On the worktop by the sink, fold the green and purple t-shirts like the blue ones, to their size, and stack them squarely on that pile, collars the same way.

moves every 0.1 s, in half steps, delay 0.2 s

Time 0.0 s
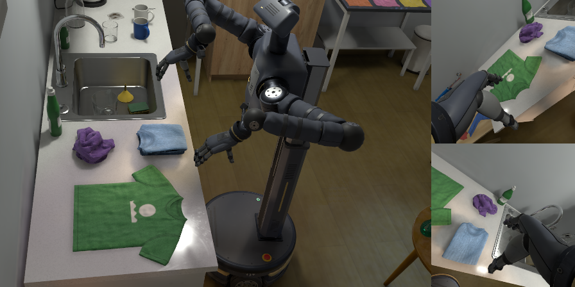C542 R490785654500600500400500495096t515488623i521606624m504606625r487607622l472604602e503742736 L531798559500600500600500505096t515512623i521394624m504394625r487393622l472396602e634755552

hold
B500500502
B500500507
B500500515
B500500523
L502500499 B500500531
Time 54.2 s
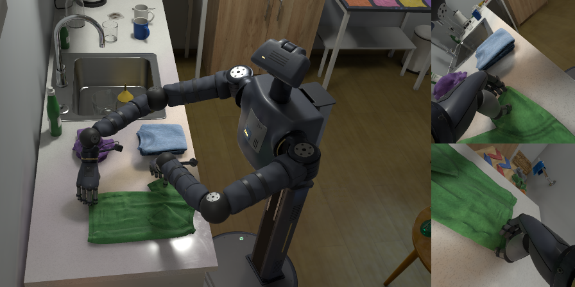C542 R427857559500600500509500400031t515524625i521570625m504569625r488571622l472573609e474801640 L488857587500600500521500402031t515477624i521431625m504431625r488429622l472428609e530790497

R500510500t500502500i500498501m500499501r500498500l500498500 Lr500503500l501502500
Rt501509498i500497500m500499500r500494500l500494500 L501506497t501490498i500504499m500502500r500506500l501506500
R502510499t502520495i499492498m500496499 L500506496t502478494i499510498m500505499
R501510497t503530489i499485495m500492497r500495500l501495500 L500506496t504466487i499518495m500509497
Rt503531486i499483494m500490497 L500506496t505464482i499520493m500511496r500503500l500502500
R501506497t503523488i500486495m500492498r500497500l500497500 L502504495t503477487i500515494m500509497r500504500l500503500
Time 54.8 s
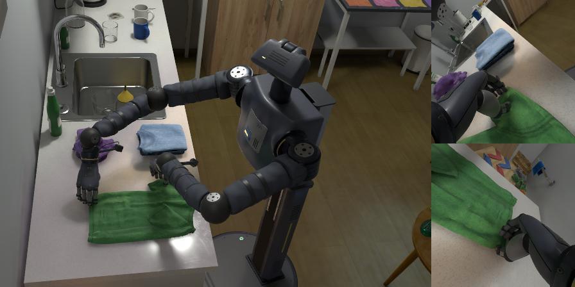C542 R427857558500600500509500400024t516529624i521568625m504568625r488567622l472569609e474801640 L488857587500600500521500402024t515472624i521433625m504432625r488433622l473432609e530790497

R501506497t503521489i500485495m501493499r500497500l500497500 L502504495t503479489i500517494m500506499r500505500l500504500
R500508496i500484495r500496500l500497500 L499506494t503481490m500504500r500504500l500504500
R502508495t502522488i499483494m501493498r500496500l500497500 L499506494t503481490i498518494m500504500r500504500l500504500
Rt502521489i499483494m500493498l500497500 L501508493t502483491m500505499r500504500l500504500
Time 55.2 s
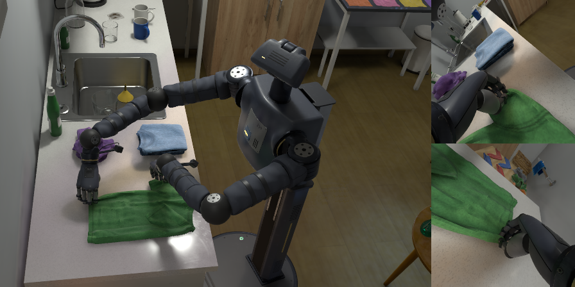C542 R427858558500600500509500400000t517547619i521561623m504560623r488562622l472564609e474801639 L489858586500600500521500402000t517452618i521440623m504443621r488438622l473436609e531790496

R502510495t502523487i499482493m500492497r500497500l500497500 L501508493l500504500
R502510495t502524487i499481493m500492497l500497500 L498508492t503483492m500505499r500503500
R502510495t503526485i498479492m500491497r500498500 L498508492t504480489i500521492m501506498l500502500
Rt503528483i498478491m500491496 L500508491t505475485i499523490m501508497
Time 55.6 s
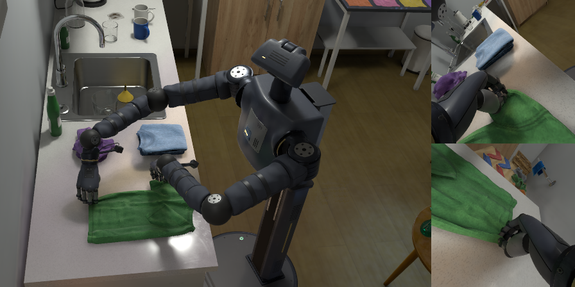C542 R427858557500600500509500400000t518546620i522560624m504558624r488558622l472560609e474801638 L489858585500600500521500402000t516451618i520440624m504444623r488443622l473441609e531790496

R500508496t503529482i499477490m501491496r500498500l500498500 Lt504474484i498524490r500502500l500502500
R500508496i500476490m501491496 L499508494m500509496
R500510496t504530481 L499508494t504474483i494521491m500510496r500502500l500502500
Rm500491496r500499500 Li499523489
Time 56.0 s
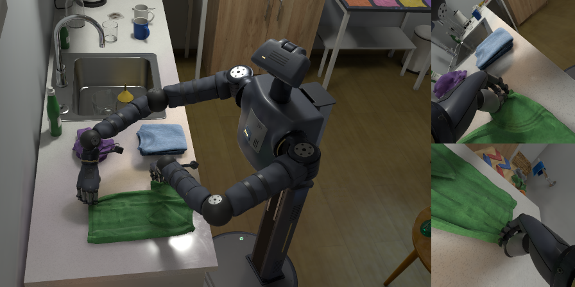C542 R427857556500600500509500400000t517547620i519561625m504556624r488556622l472558609e474801638 L489858584500600500521500402000t516450619i526444624m505444623r488445622l472444609e532790495

Rm501490496l500499500 L498508496t507475484i501523490r500502499l500501500
Lt506475484m501512495l500501500
Ri503475490r500499500 Li498521490l500501500
Lt507474483i499522489r500502500l500502500
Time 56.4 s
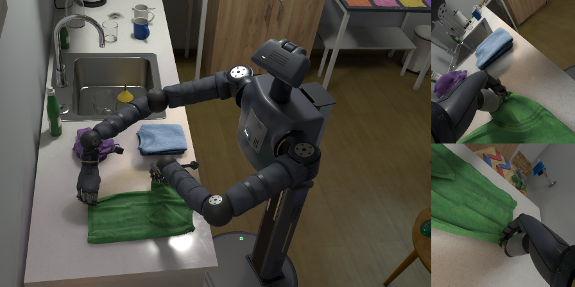C542 R427857556500600500509500400000t516547620i517561625m504555624r488554622l472556609e475801637 L489858584500600500521500402000t514448618i521446624m503444624r488448622l472446609e532790495

Rt504531480i502475489 Lm502512494
Ri499474489m500492496r500499500l500499500 Lm502513494
Rt503532480 Li498522489
hold
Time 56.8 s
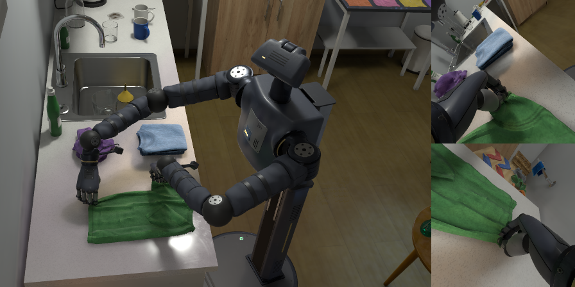C542 R427857555500600499509499400000t518547620i520560625m505552623r488553622l472555609e474801637 L489857584500600500521500402000t514448618i521446625m504444625r488450621l472448610e532790495

Rm500493496r500499500l501499500
Rt502532479i497473488l501498500
Rm500495498r500499500 Ll500501500
R500510500 L501506497
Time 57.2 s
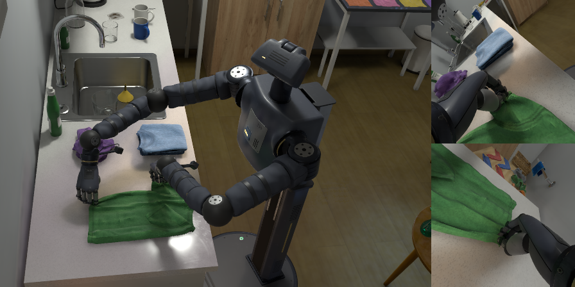C542 R427857555500600499508499400000t519548621i523561626m504549622r488552622l472554609e474801637 L489857584500600500521500402000t514448619i522447625m504444625r488450621l472448609e532790495

R498506501r500499500 L500500496
R498500501i499472487 L500490496
R497494499504498498500 L499478494
R499486498 L501468493500498500500
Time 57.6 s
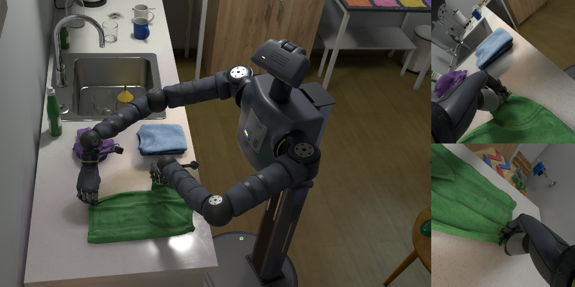C542 R427857555500600500509500400000t518548621i521561626m504549622r488551622l473553609e474801637 L489857583500600500521500402000t514448619i522447625m504444625r488450621l472449609e532790495

R502478495t503532479 L501462488
R504478494 L504460485502500499500
R502480495 L505460478503500501500
R502482490m501495497 L504464471505500502500
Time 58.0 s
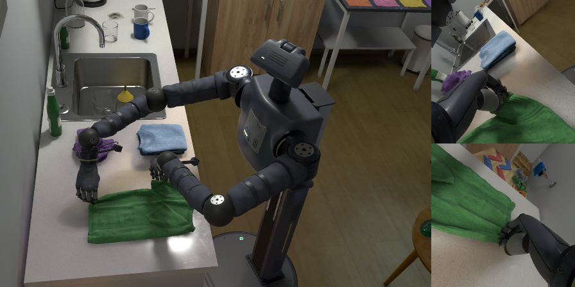C542 R427854555501600501510501400000t518548621i521561626m504549622r488551622l473553609e474799636 L489850581500600500522500402000t514448619i522447625m504444625r488450621l472449609e533786492

R501484488 L507468468507500501500
R503488488 L508472465507500501500
R505490487500502500500 L508476463507500501500e531498467
R504490485503504501500 L508480461509500500500e534498465
